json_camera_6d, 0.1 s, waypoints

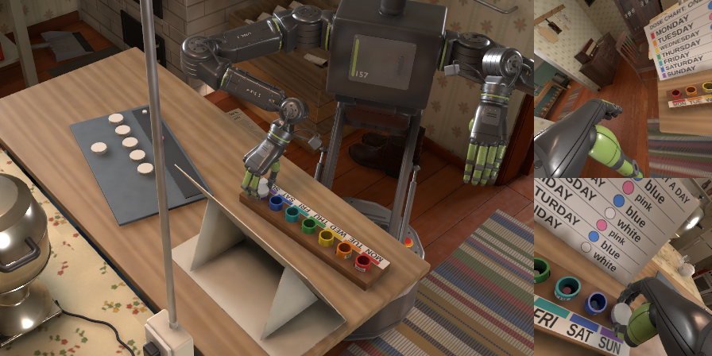R -12 30 1778, -5 74 67, -76 41 -51, 34, tips 14 23 124, 24 70 125, 6 73 124, -10 43 56, -22 42 51. L 454 -37 1531, -4 74 67, 26 -64 72, 96, tips 15 12 123, 21 -106 124, 4 -106 125, -13 -107 122, -28 -104 102. Base. Camera 1262, 4 -74 -67
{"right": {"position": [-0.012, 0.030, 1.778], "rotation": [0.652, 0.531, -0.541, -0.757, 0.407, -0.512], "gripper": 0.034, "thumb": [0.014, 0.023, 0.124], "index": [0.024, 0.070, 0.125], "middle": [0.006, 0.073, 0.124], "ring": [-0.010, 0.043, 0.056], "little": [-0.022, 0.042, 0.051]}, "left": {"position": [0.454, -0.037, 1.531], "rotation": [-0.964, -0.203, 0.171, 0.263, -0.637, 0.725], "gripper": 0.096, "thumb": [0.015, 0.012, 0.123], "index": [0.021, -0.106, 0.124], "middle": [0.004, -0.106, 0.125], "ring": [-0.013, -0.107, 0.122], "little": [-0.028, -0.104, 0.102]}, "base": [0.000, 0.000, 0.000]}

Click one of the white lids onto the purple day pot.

{"right": {"position": [-0.013, 0.030, 1.780], "rotation": [0.653, 0.532, -0.539, -0.756, 0.418, -0.503], "gripper": 0.030, "thumb": [0.014, 0.022, 0.124], "index": [0.024, 0.071, 0.125], "middle": [0.006, 0.074, 0.124], "ring": [-0.010, 0.043, 0.056], "little": [-0.021, 0.041, 0.052]}, "left": {"position": [0.454, -0.037, 1.531], "rotation": [-0.964, -0.204, 0.170, 0.263, -0.638, 0.724], "gripper": 0.096, "thumb": [0.015, 0.012, 0.123], "index": [0.021, -0.106, 0.124], "middle": [0.004, -0.106, 0.125], "ring": [-0.013, -0.107, 0.122], "little": [-0.028, -0.104, 0.102]}, "base": [0.000, 0.000, 0.001]}
